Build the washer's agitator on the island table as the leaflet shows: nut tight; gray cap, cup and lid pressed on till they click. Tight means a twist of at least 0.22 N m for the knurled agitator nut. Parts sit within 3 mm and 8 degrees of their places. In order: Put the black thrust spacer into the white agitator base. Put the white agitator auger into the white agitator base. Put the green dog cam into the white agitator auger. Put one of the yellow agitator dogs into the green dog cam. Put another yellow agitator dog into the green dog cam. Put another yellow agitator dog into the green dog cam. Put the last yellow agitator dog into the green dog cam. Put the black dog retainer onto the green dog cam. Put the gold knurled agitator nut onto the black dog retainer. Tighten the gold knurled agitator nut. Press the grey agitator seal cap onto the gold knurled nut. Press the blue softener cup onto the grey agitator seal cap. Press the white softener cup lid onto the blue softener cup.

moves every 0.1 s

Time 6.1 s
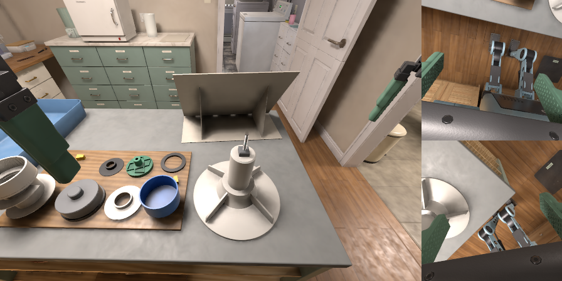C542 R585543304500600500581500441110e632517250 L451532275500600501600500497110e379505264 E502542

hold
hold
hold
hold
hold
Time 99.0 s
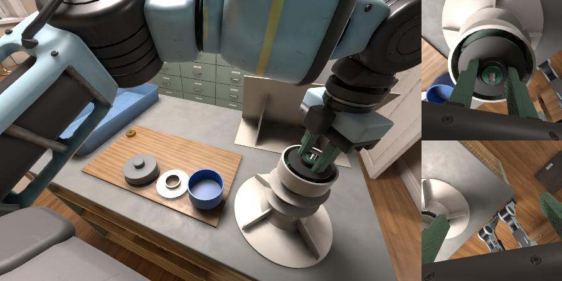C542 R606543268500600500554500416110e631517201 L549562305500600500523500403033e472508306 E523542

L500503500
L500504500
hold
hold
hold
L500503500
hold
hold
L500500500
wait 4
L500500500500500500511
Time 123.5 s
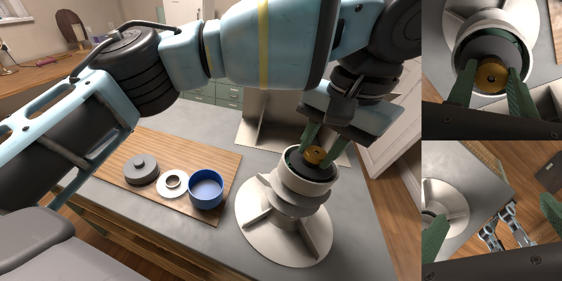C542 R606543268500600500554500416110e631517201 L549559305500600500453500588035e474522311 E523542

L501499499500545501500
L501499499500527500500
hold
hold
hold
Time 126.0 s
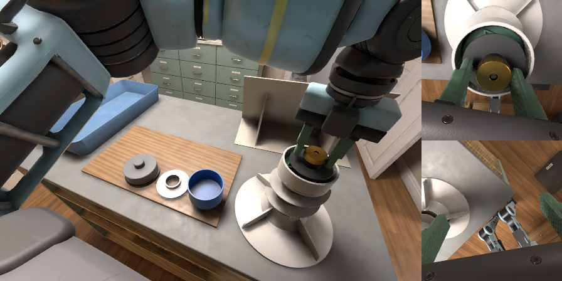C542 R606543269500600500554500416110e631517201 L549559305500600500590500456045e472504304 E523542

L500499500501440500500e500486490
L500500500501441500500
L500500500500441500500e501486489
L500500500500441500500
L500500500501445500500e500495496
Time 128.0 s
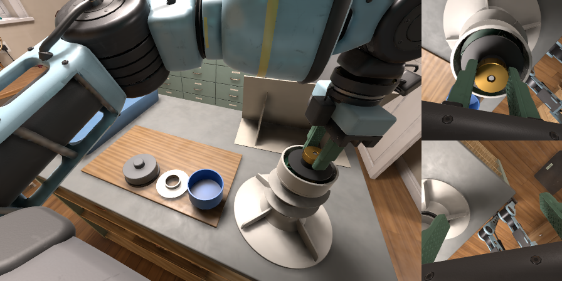C542 R606543268500600500554500416110e631517201 L549559305500600500486500401035e472512308 E523542

L500500500499560500500e501508503
L500500500499560500500
L500500500499559501500
L500500501499559501500e502506501
L500500500500559500500
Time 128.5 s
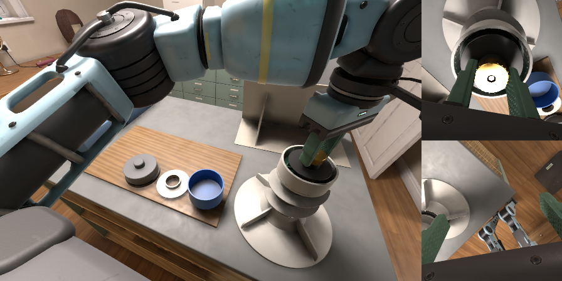C542 R606543269500600500554500416110e631517202 L549559305500600500405500469035e473517310 E523542

L500500500500560500500
L501500500500560500500e504507501
L501500500500559500500
L501500500500559501500e503505500
L501500499499559501500
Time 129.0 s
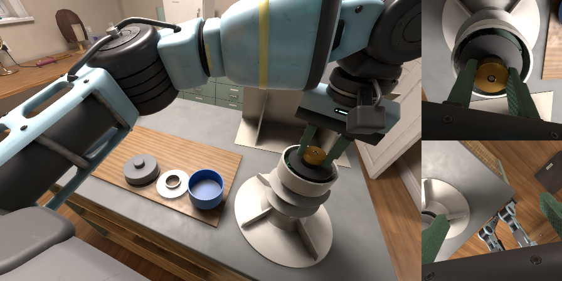C542 R606543269500600500554500416110e631517201 L549559305500600500430500572035e474521311 E523542

L501500499499555500500
L501500499500549500500e503503500
L501500499500532500500
L501500499500514500500
hold
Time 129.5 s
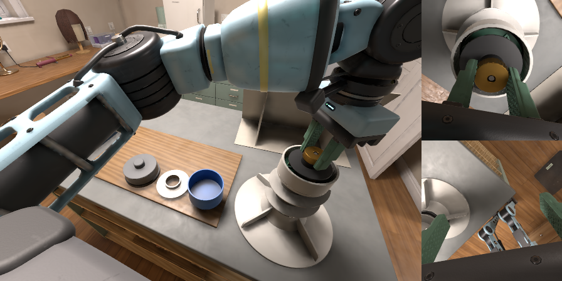C542 R606543269500600500554500416110e631517201 L549559305500600500484500599035e475523311 E523542

hold
L501500499500481500510
L501500499500462500500e499492498
L501500499500449500500e497482496
L500500500500443500500
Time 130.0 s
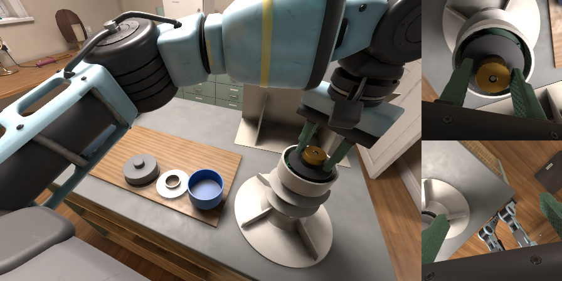C542 R606543269500600500554500416110e631517202 L549559305500600500432500573045e474519310 E523542

L499499500500441500500e497487497
L500500500501440500500
L500500500501441500500
L500501500500441500500e497493498
L500500501500441500500
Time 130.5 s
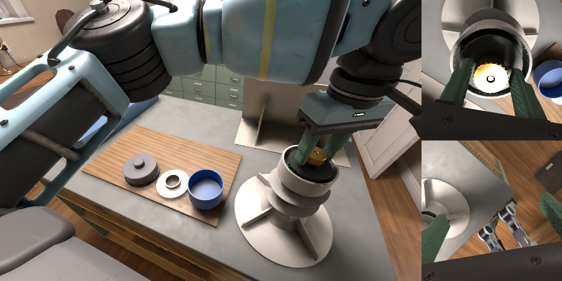C542 R606543268500600500554500416110e631517201 L549559305500600500404500470045e473514309 E523542

L500499500501441500500e498489496
L500500499501444500500
L500500500500447500500
L500501500500446500500
L500500501500443500500
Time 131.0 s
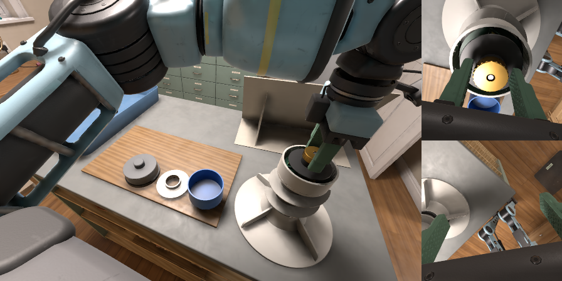C542 R606543269500600500554500416110e631517201 L549559305500600500478500402045e472511307 E523542

L500499500500441500500e499489495
L500500500501441500500
L500500500501441500500e499487493
L499500500500441500500
L499499501500440500500e499488493
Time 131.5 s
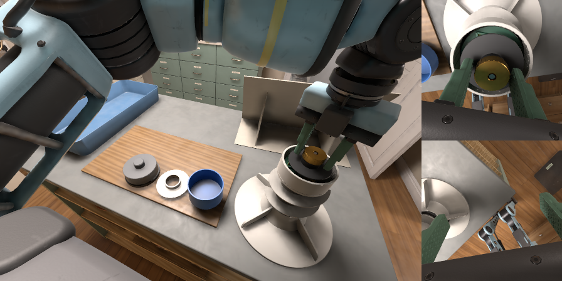C542 R606543269500600500554500416110e631517202 L549559305500600500578500437045e472504304 E523542

L500500500500440500500
L500500500501440500500e500487491
L500500500501441500500
L500500500501441500500e501486489
L500500501500441500500
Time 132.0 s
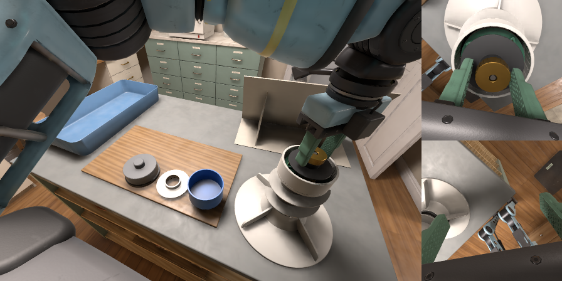C542 R606543269500600500554500416110e631517202 L549559305500600500590500543045e473498299 E523542

L500499501500445500500e500494495
L500500500501453500486e499500500
L500500500501482500500
L500500499500518500500e497514512
L500500499499543500500
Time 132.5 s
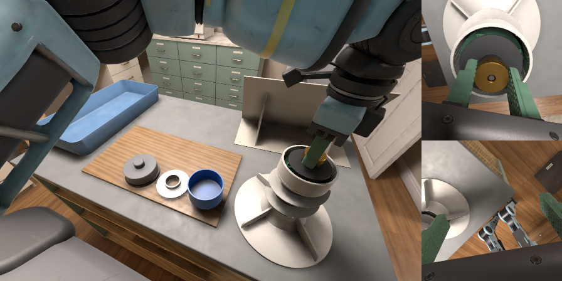C542 R606543269500600500554500416110e631517201 L549559305500600500574500567036e472499300 E523542

L500500499499555500500
L500500499499559500492e499513508
L500500499499560500500
L499500500500560500504e500511507
L499500500499559500500
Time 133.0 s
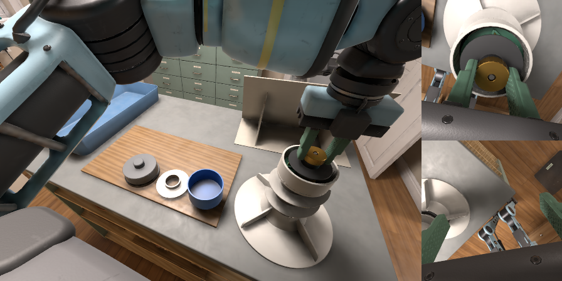C542 R606543269500600500554500416110e631517201 L549559305500600500593500464035e472506305 E523542

L500500500499559500500e501512506
L500500499499559500500
L500500499499557500500e501509504
L500500499499555500500e500502501
L500500499499554500500
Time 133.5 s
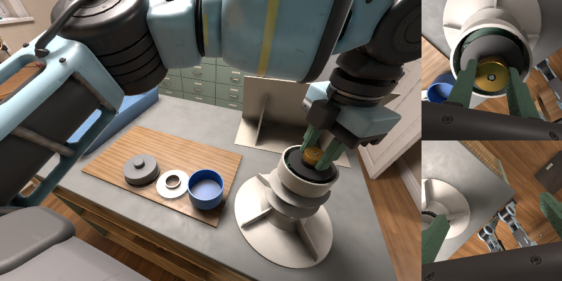C542 R606543269500600500554500416110e631517201 L549559305500600500513500401035e472511308 E523542

L500500499499556500500e501508503
L500500499499559501500
L500500499499560501500e503509502
L500500499499560500500
L500500499499560500500e501509503
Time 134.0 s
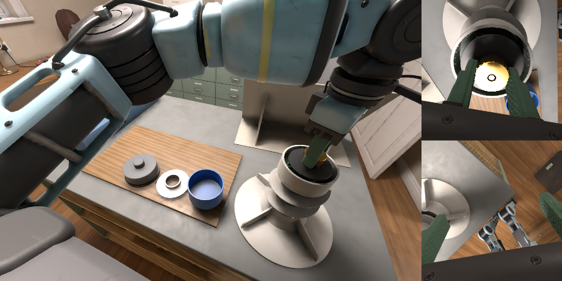C542 R606543268500600500554500416110e631517201 L549559305500600500418500443035e473516309 E523542

L500500499499559500500
L500500499499559501500e502507501
R500500500 L500500500500495500500
hold
hold
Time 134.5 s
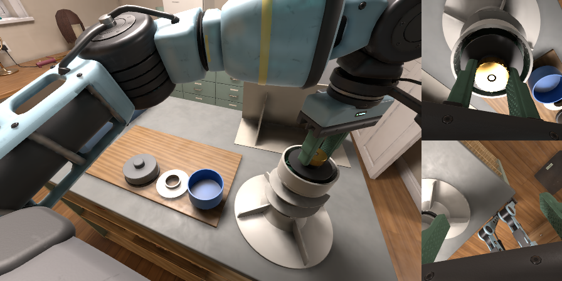C542 R606542269500600500554500416110e631517202 L549559305500600500405500469035e473518310 E523542

hold
R500500500
L500500501501500500492
L500500501501504500500
L500500501500510500500
L500500501500514500500
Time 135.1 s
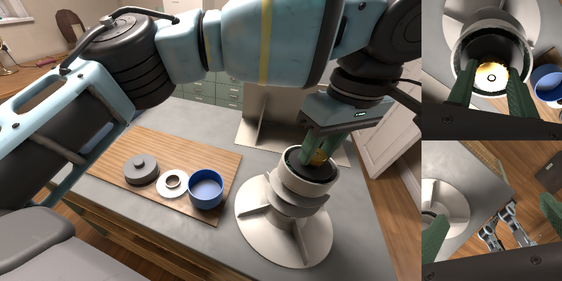C542 R606542268500600500554500416110e631517202 L549559305500600500403500477035e473518310 E523542

L500500501500515500500
L500500500500510500500
L500500499500505500500
hold
hold
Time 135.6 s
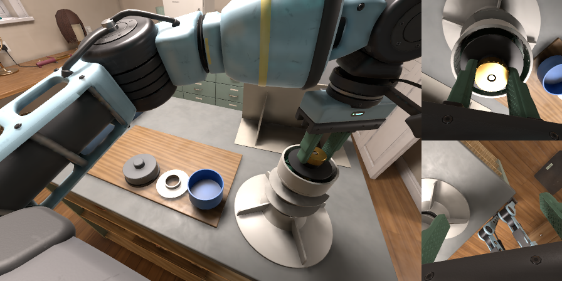C542 R606542268500600500554500416110e631517201 L549559305500600500401500488035e473519310 E523542

L500500499500501500513
hold
hold
hold
hold
hold
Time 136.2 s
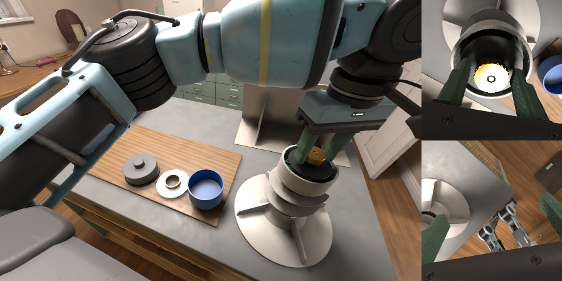C542 R606542268500600500554500416110e631517201 L549559305500600500401500489048e473519310 E523542

L500487500
L497474501500499500500e499484495
L487472504500494500500
L475480508500489500500
L459495514500482500500
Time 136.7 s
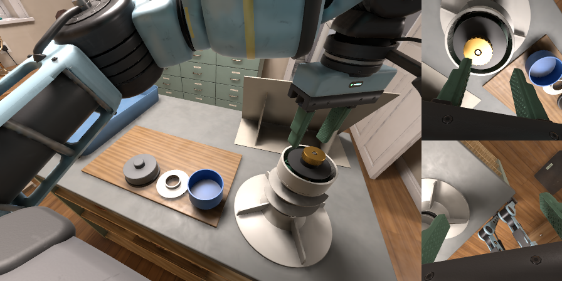C542 R606543269500600500554500416110e631517202 L541549307500600500403501477048e469514311 E523542

L446507518500476500500e445502520
L440518518500474500500e439507519
L440524517500473501500e439510514
L442527518499473501500e440512509
L442527518499473501500
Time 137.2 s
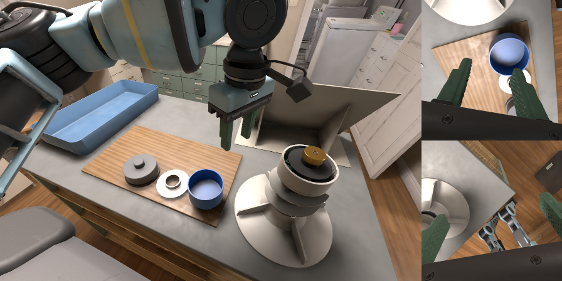C542 R606543268500600500554500416110e631517202 L510560317500600501425501433048e437517319 E523542

L442526518500473501500
L442526517500473500500
L443525517500473500500e442515490
L443526518499474501500e446515486
L443525518499474501500e448516482
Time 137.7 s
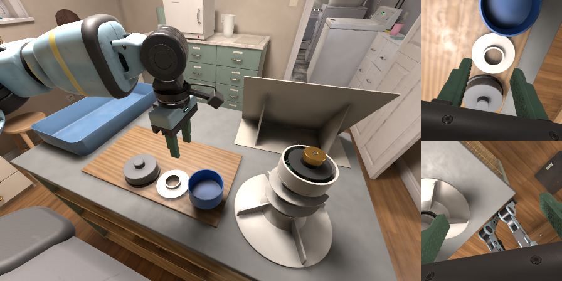C542 R606543268500600500554500416110e631517201 L478574327500600500467500405048e405526316 E523542

L443526517500473501500
L443525517501473500500
L444526517500474500500
L450524516500477501500
L457523514500480501500
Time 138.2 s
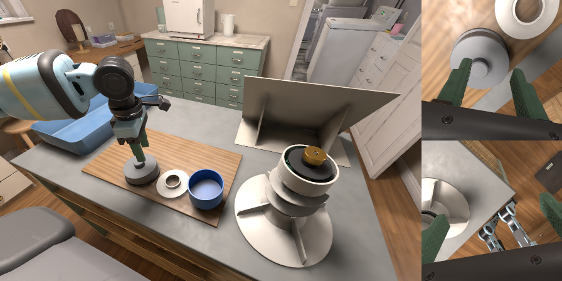C542 R606542268500600500554500416110e631517201 L449588336500600500515500401048e382536303 E523542

L473521509500487500500
L488518504500494500500e493503494
L497511501
hold
hold
L500500500
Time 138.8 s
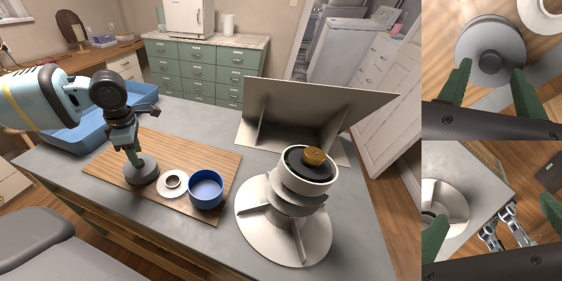C542 R606543269500600500554500416110e631517202 L443594338500600500524500403048e377539299 E523542

L500502500
L499510500
L497518500
L497520500
L499518500
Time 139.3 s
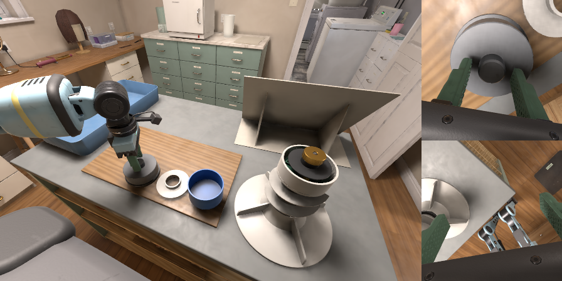C542 R606543269500600500554500416110e631517201 L442602338499600500523500403048e377541298 E523542

L500511500
hold
L500501500500500500474
hold
hold
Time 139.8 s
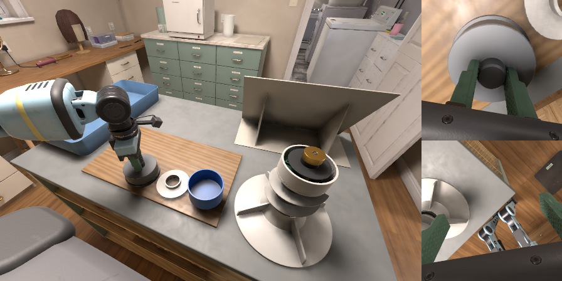C542 R606543269500600500554500416110e631517202 L442603338499600500523500403031e377542299 E523542

hold
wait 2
L502488499
L505474499
L512466497
L521465494e512486511
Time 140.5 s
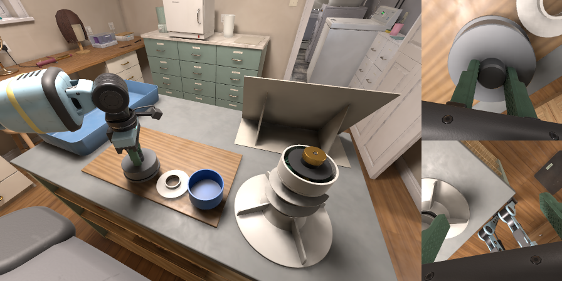C542 R606543269500600500554500416110e631517202 L445594337500600500524500403030e378539299 E523542

Re500499499 L535465489e522482518
L548465486e532481524
L553466484e540481526
L554466484500500500500e544479524
L554467484e547477521
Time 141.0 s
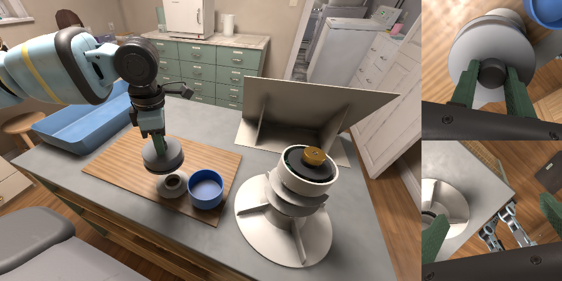C542 R606543269500600500554500416110e631517201 L470575330499600500523500403030e396529311 E523542

L554466484e549476517
L554466484500500500500e552475513
L554467484e553477509
L554466484e554476504
L554467484e555476499
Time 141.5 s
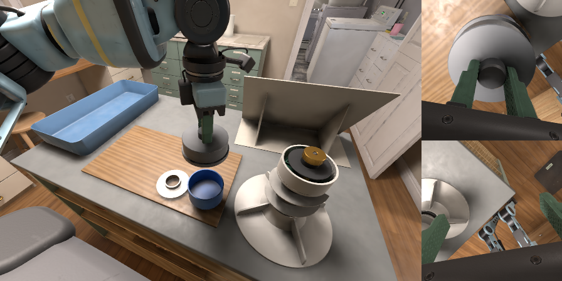C542 R606543269500600500554500416110e631517201 L500557320499600499523500403030e424516318 E523542

L554468484501500500500e555476494
L555469484
L557474483
L559482483
L557491483501500499500e556492480
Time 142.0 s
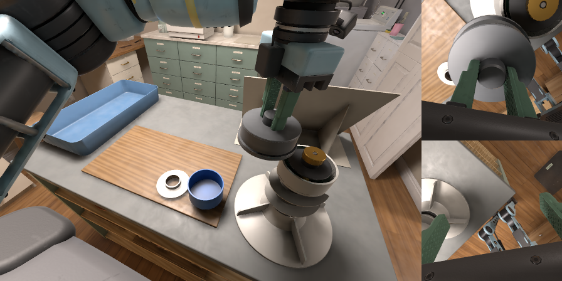C542 R606543269500600500554500416110e631517201 L530542311498600500523500403030e456506312 E523542

L553499484e550496479
L539508488e537503485
L523515494e520508494
L511520499e508508500
L504519500e502507503
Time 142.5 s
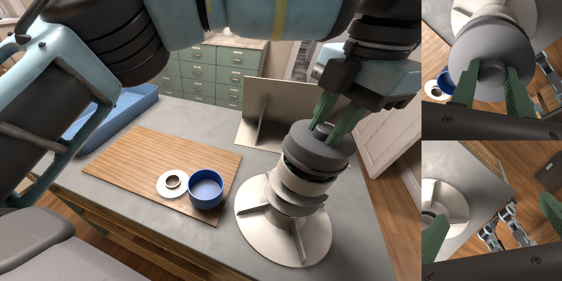C542 R606543269500600500554500416110e631517201 L549547306499600500523500403030e473507305 E523542

L501512499e500506503
hold
hold
hold
L499501500
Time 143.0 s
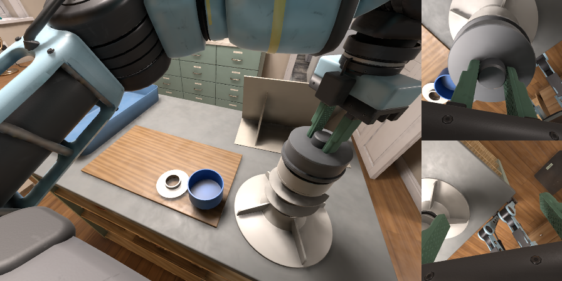C542 R606543269500600500554500416110e631517201 L549549305499600500523500403030e473509306 E523542

hold
L500502500
L500504500
L500505500
L500505500
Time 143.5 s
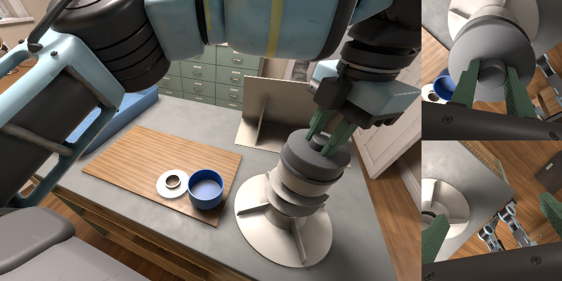C542 R606543269500600500554500416110e631517201 L549551305499600500523500403030e473510307 E523542

L500505500
L500507500
L500509500
L500511501
L500513501
